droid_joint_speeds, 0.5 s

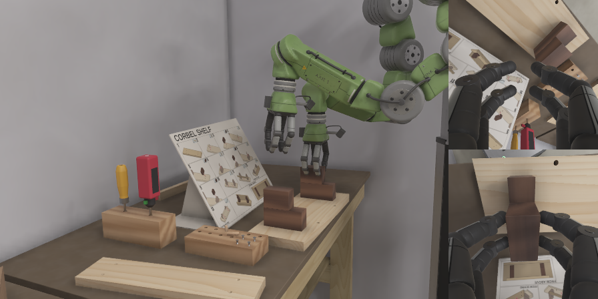R joints -24 -22 14 118 126 141 84, 317 -93 113, 2 2 -100, 42 91 3, 35, tips 20 -25 143, 18 25 144, -18 25 144, -18 -25 144. L joints -20 -21 57 86 112 152 59, 441 88 222, 14 4 -99, -26 97 0, 18, tips 19 17 146, 18 -17 147, -18 -17 147, -18 16 147. Torso joints 831. Base. Camera 481 1224 420, 9 -98 -17, -100 -9 -4

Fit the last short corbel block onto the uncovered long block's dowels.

[0.01, 0.00, -0.01, 0.00, 0.01, -0.01, 0.00, 0.63, -0.001, -0.015, 0.006, 0.000, 0.016, 0.004, 0.000, 0.017, 0.004, 0.000, -0.019, 0.004, 0.00, 0.00, 0.00, 0.00, 0.00, 0.00, 0.00, 0.86, 0.000, 0.000, 0.000, 0.000, 0.000, 0.000, 0.000, 0.000, 0.000, 0.000, 0.000, 0.000, 0.000, 0.000, 0.000, 0.000]
